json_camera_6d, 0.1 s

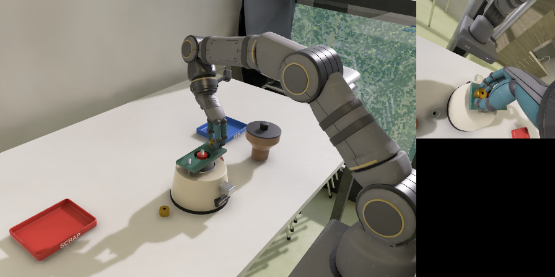R 14 6 908, -6 87 50, 35 48 -80, 23, tips 13 21 104, 20 57 105, 5 56 106. Base. Camera 1334, 6 -86 -50
{"arm": {"position": [0.014, 0.006, 0.908], "rotation": [0.935, -0.125, 0.332, 0.350, 0.484, -0.802], "gripper": 0.023, "thumb": [0.013, 0.021, 0.104], "index": [0.020, 0.057, 0.105], "middle": [0.005, 0.056, 0.106]}, "base": [0.000, 0.000, 0.000]}

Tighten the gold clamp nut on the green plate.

{"arm": {"position": [0.014, 0.007, 0.909], "rotation": [0.913, -0.153, 0.378, 0.404, 0.474, -0.783], "gripper": 0.016, "thumb": [0.013, 0.024, 0.104], "index": [0.020, 0.052, 0.105], "middle": [0.005, 0.051, 0.105]}, "base": [0.000, 0.000, 0.000]}
